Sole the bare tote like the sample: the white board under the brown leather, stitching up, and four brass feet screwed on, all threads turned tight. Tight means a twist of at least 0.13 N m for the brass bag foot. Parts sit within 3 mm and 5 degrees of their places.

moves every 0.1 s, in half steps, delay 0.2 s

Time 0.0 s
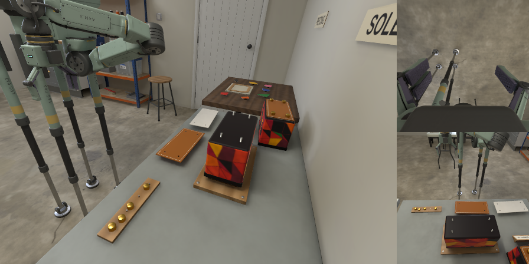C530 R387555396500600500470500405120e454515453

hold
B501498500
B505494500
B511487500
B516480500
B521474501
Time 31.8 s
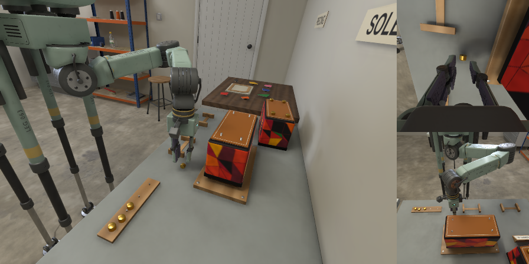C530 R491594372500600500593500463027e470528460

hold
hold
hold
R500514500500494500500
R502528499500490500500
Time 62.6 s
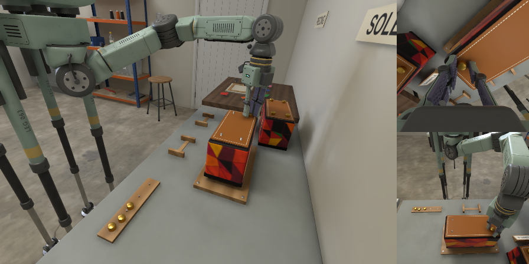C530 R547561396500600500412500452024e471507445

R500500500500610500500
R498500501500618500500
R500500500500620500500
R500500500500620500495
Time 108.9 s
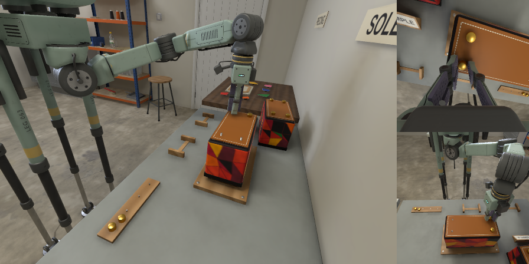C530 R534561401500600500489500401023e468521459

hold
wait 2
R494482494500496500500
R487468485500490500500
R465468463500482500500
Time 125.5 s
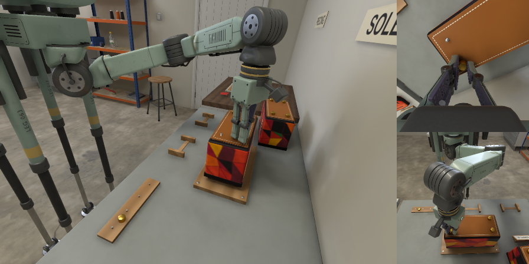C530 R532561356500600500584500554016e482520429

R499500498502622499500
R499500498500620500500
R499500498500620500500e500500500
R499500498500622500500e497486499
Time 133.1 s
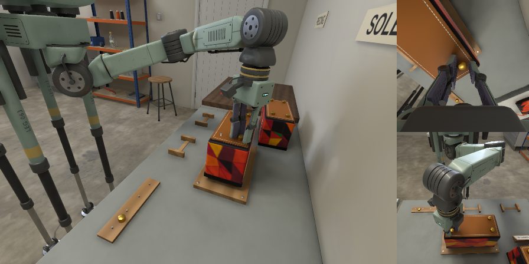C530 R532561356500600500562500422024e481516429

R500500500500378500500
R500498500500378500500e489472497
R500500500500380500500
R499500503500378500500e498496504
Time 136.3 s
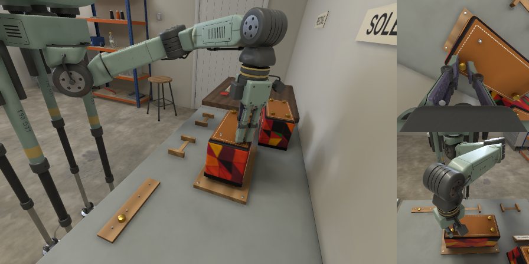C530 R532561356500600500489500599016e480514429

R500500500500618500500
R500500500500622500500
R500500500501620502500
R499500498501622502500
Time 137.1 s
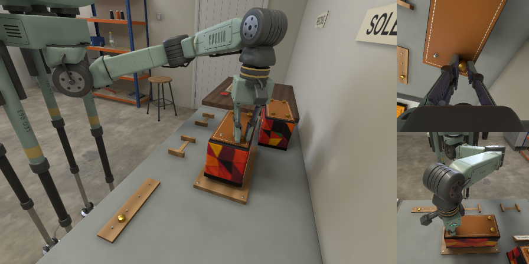C530 R532561356501600500599499488016e482521429

R500502500501620502500
R499502498501618502500e501502495
R497502499500622500500e496484500
R497502499500622500500
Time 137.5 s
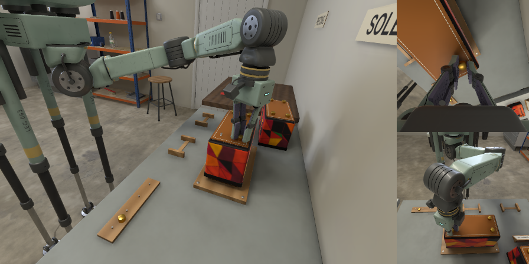C530 R532561356500600500544500410016e482522429

R498502501500620500500
R498500501500616500500
R498500501500602500510
R500500500500536500508
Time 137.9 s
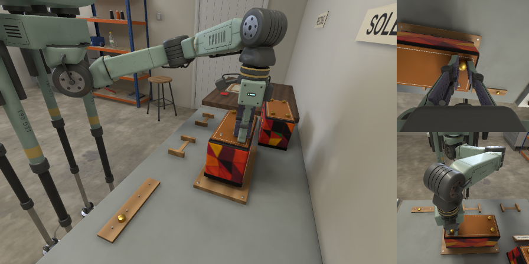C530 R532561356500600499468500405016e482521429

R500500500500466500500
R500500500500416500500
R502500499500392500500
R502500499501382502500
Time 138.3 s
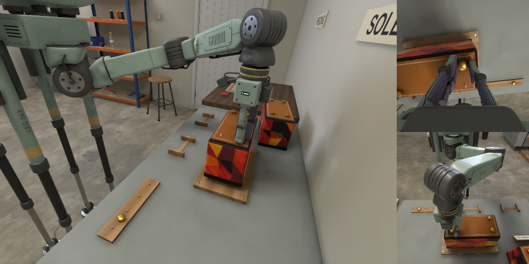C530 R532561356500600500458500409024e482522429

R500500500501382502500
R500500500500382500500
R500500500500384500500
R500500500500380500500
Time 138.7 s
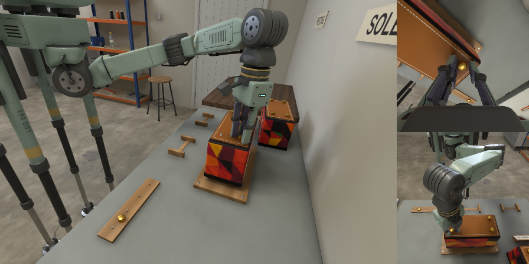C530 R532561356500600500542500409024e482519429

R500500500500382500500
R501500502500382500500
R501500502500382500500
R501500502500380500500
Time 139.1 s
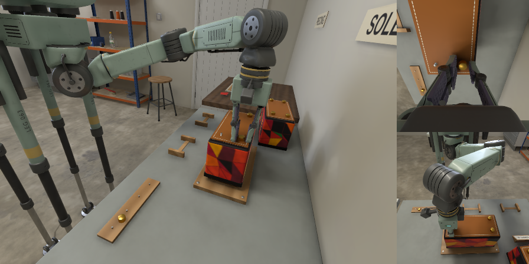C530 R532561356500600500599500485024e480515429

R498498501500380500500
R498500501500380500500
R500500500500382500500e497490499
R500500500500380500500
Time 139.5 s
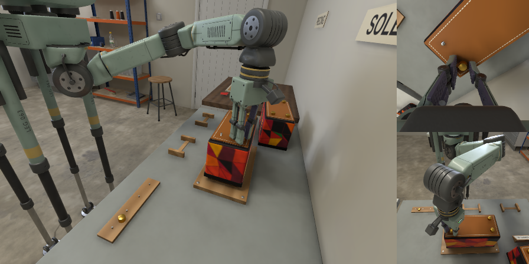C530 R532561356500600500581500558024e479512429

R500500500500382500500e496490500
R498500501500380500500e501504502
R498500501500380500500
R500500500500382500500e500502500
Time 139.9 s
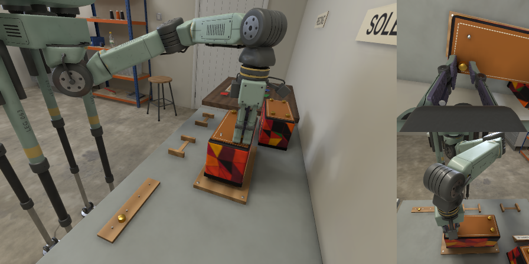C530 R531561356500600500495500600024e478510429

R500498500500382500500e504508500
R500502500500382500500
R500500500500380500500e500498500
R499498498500384500500e502504499
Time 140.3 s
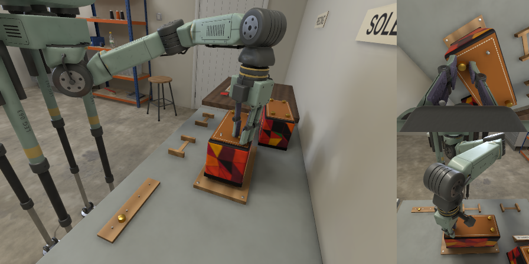C530 R531561356500600500428500569024e478510429

R499500498500394500500
R500500500500436500500
R500500500
hold
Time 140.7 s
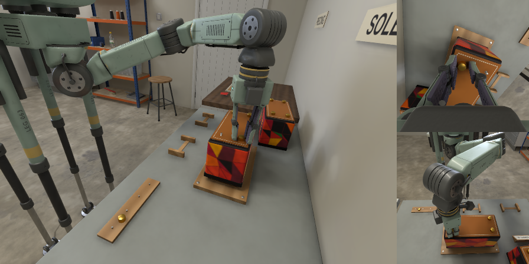C530 R531561356500600500400500497024e478509429

hold
R500500500500524500476
R500500500500550500500
R500500500500578500500
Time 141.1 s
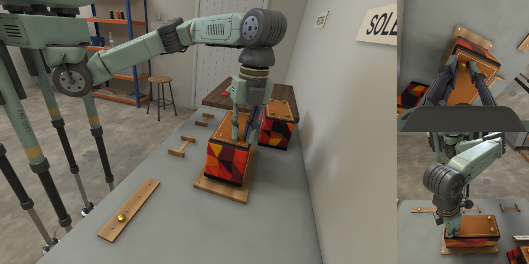C530 R531561356500600500400500495024e478509429

R501500502500596500500
R498500501500606500500
R498500501500610500500
R498500501500610500500
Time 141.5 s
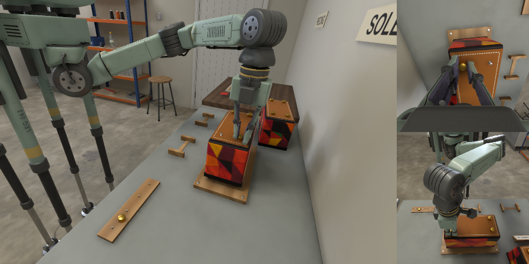C530 R532561356500600500415500553016e479511429

R500498500500608500500
R500498500500610500500
R500498500500610500500
R500498500500608500500
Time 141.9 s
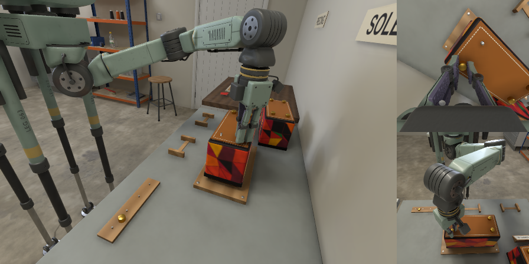C530 R532561356500600500491500600015e481516429

R500498500500610500500
R500498500500610500500
R500498500500608500500
R499498498500608500500
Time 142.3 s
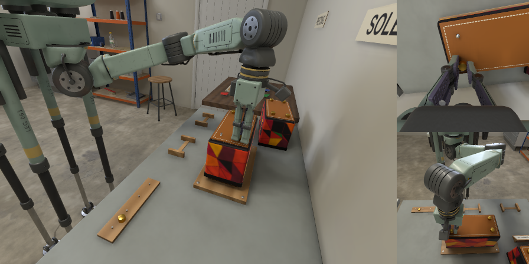C530 R532561356500600500558500582015e481519429

R499498498500610500500
R499498498500610500500e497494499
R499498498500608500500
R498498501500604500500
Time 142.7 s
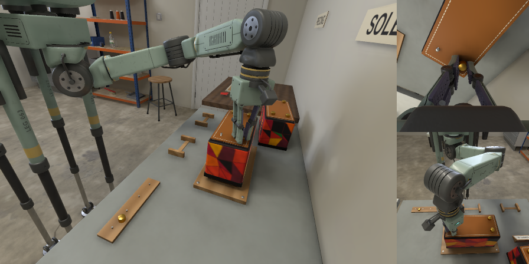C530 R532561356500600500600500504015e482520429

R497498499500598500500
R497498499500586500500
R497498499500572500500e501494497
R497498499500554500500e496480500
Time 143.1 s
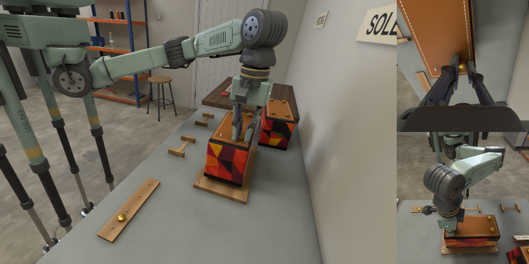C530 R532561356500600500583500444016e482522429

R498498501500536500500
R498498501500518500500
hold
hold
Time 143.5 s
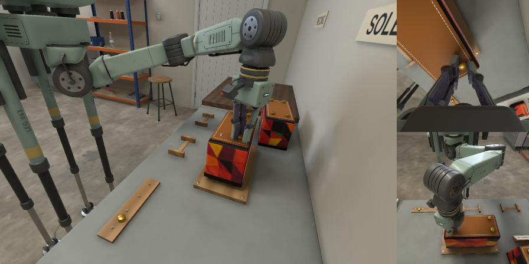C530 R532561356500600500559500419016e482520429

R499498498501528502500
R499498498501556502500
R499498498500580500500
R497500499500594500500
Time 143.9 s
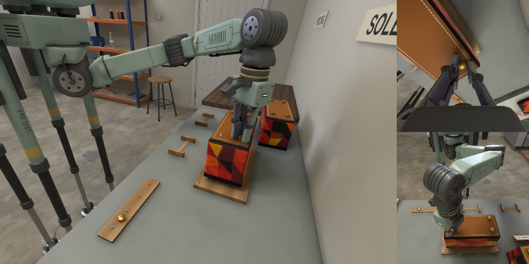C530 R532561356500600500546500411016e482520429

R498500501500590500500
R500500500500572500500
R498500501500554500500e498490501
R498500501500534500500e493478504
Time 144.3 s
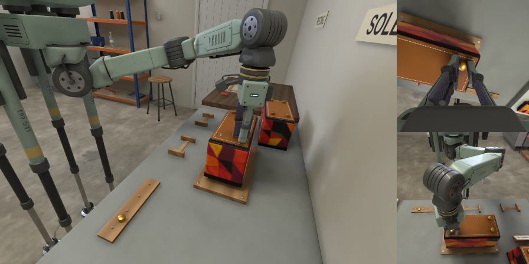C530 R532561356500600500485500401016e482522429

R498500501501516502500
R499500498501506502500
hold
hold
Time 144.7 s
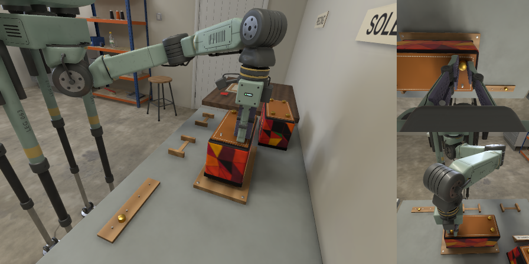C530 R532561356500600500465500406016e482520429

R500500500500500500510
hold
hold
hold
R500500500
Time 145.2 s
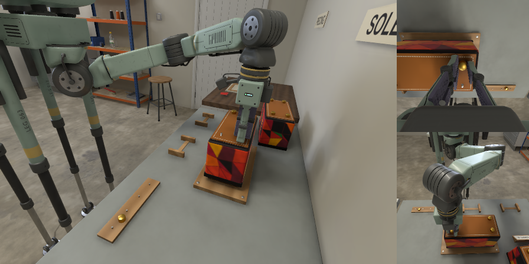C530 R532561356500600500464500407020e482520429

hold
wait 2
R492482498500492500500
R479466491500484500500
R452466477500472500500
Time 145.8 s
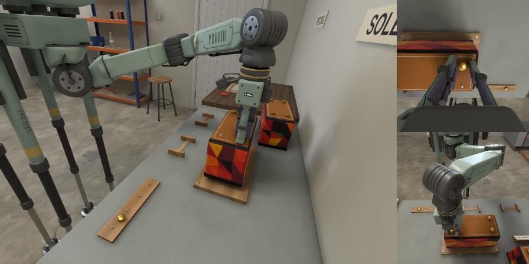C530 R531561356500600500465500406026e482520429

R426480464500460500503
R410492455500452500500
R403500452500448500500
R401512453498446501500e491474496
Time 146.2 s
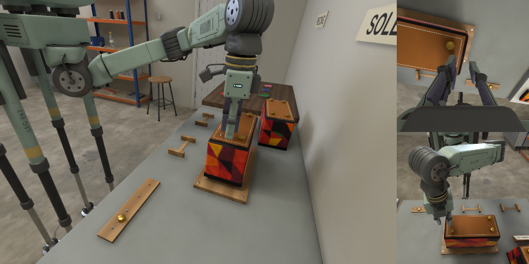C530 R517555349500600500493500400029e480514429

R402522455498444501500
R402532455499440503500
R407542454499438503500e510512478
R410550455498438501500e515522473
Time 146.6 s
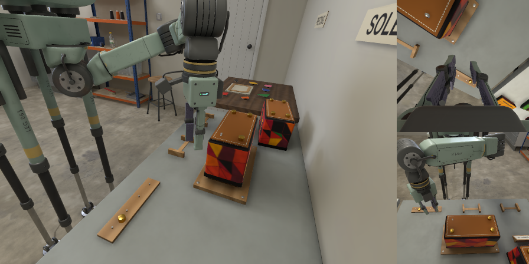C530 R499558340501600500529500404029e478510428

R416554458498442501500e512514468
R414558459500442500500e517526461
R413560458500442500500e517526453
R419562459498446501500
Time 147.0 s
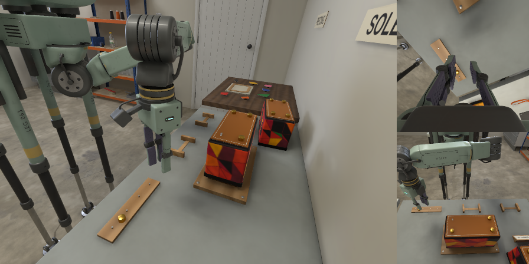C530 R477571330501600500571499430029e481513420

R423562463498450501500
R440562472499454503500
R460560482498460501500
R478550490498476501500
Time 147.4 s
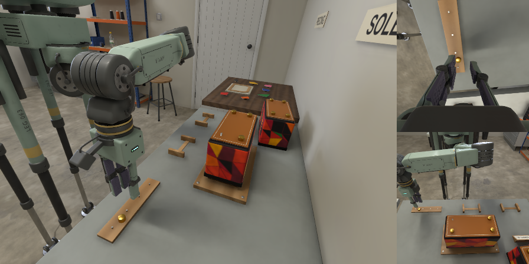C530 R461584322501600500592500461029e483515409

R494532497
R500518500
R502506499500500500500
hold
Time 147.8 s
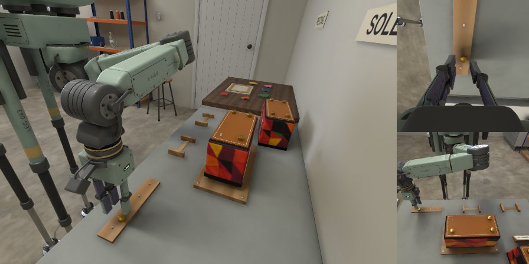C530 R458592321500600500596500471029e484518406

hold
hold
R500514500
R502528499
R502532499
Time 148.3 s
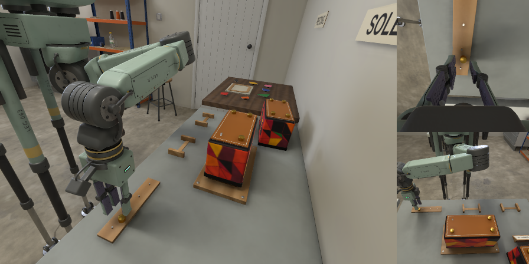C530 R458592321500600500596500471029e484518406

R502530499
R500524500
R500516500
hold
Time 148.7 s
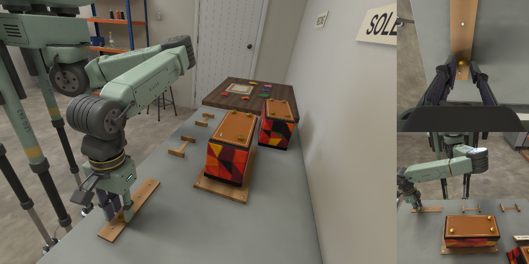C530 R459599320500600500596500471029e485521405

R498502501
R498500501500500500484
R500500500
hold
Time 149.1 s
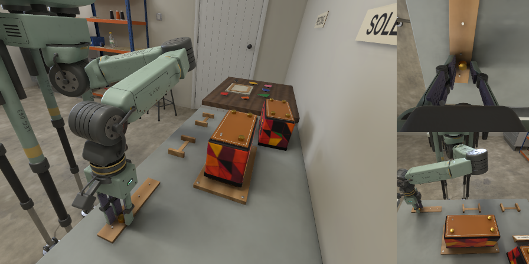C530 R458601320500600500596500471029e485522405

hold
hold
hold
hold
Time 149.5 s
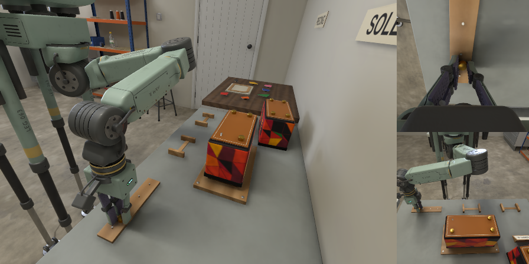C530 R458601320500600500596500471016e485522405

R500500500500500500495
hold
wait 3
R500484500
R504466502
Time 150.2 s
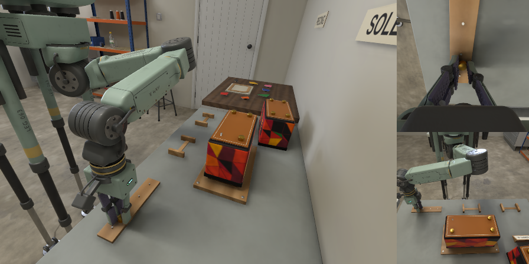C530 R458601320500600500596500471016e485522405

R515450510
R526438517500496500500
R537436525500474500500
R546438531501448502500e495496544
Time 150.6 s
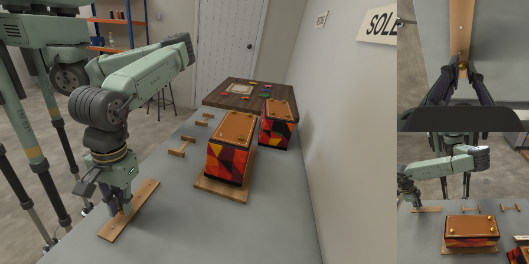C530 R461591322500600500596499472016e484517409

R550440536501430502500e495498547
R552444535500418500500e494496545
R552444535502410499500e492492539
R553444536502404499500e489486536
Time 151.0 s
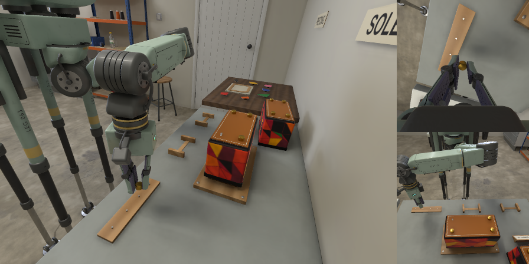C530 R472577330500600499598500520016e482515420

R553444536500398500500e489490534
R552444535500394500500e486480531
R553446536500392500500e485480527
R556450537502392499500e486484524
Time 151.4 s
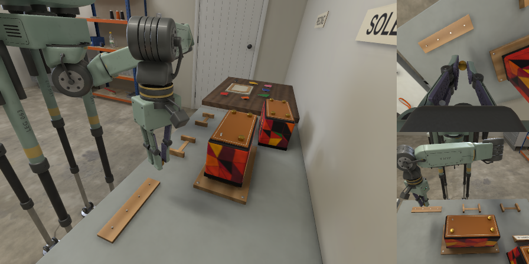C530 R482566337500600499565501576016e480513426

R560456540502390499500e482474524
R562462543500388500500e485480522
R564470544500388500500e490492522
R564482544500392500500e488490519
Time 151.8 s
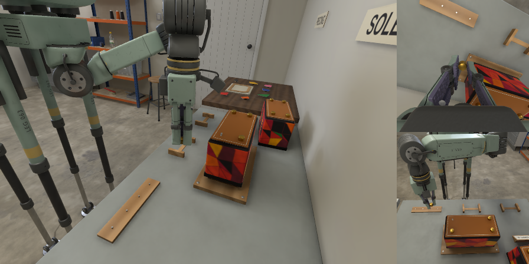C530 R494556345500600500489500599016e477509432

R561492541502396499500e488488516
R553498536502402499500e498504513
R548502532500408500500e499504510
R544508528500414500500e493494508
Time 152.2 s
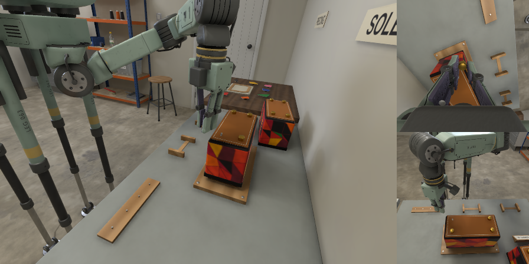C530 R508552354500600500421500561016e474506436

R537510525502422499500e492490507
R527512519501438497500
R520518514499462498500
R509520508
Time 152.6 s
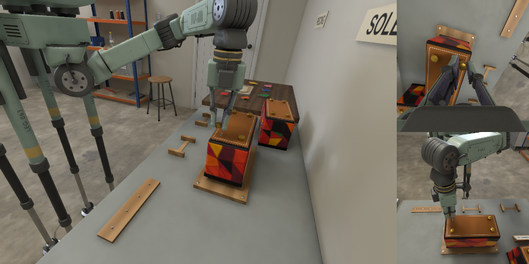C530 R517554360500600500400500505016e474506438

R504518502500498500500
R500512500
R499506498
hold
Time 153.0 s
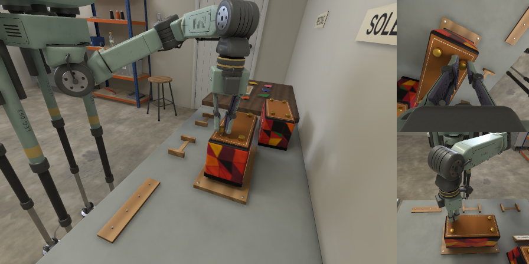C530 R519558361500600500400500494016e473507439

hold
R500502500
R500506500
R500508500
R500510500
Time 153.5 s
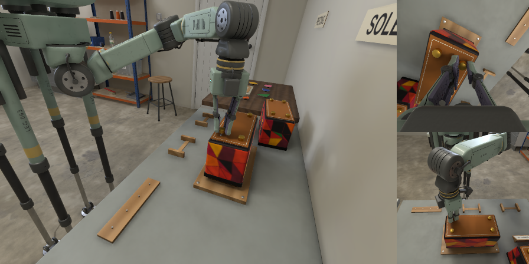C530 R519559361500600500400500494016e474507439

R500508500
R500504500
hold
hold
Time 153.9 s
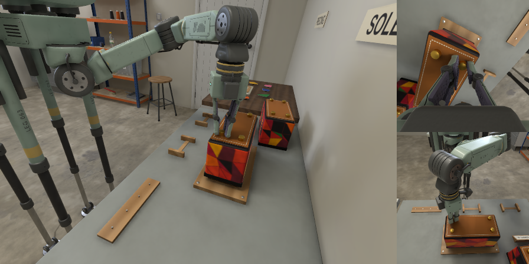C530 R519560361500600500400500494016e474508439

R500502500500530500500
R500502500500562500500
R500502500500590500500
R500502500500608500500
R500502500500620500500
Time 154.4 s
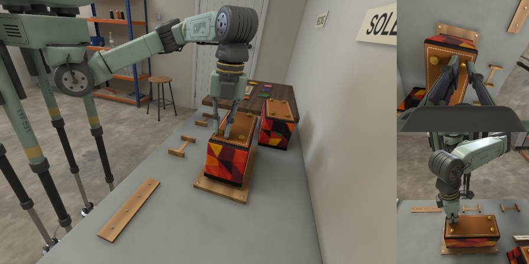C530 R519561361500600500406500533016e475511440

R500502500500620500500
R500502500500622500500e512534500
R500502500500622500500
R500502500500624500500
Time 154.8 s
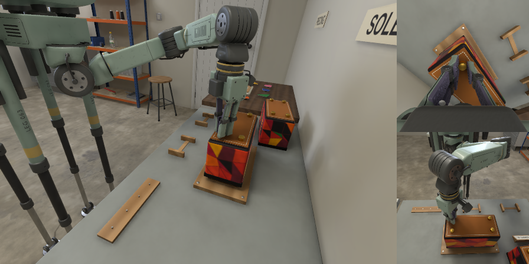C530 R519561361500600500455500589016e477515440

R500502500500620500500e501504502
R500502500500620500500
R500502500500620500500e503508498
R500502500501620502500e497492499
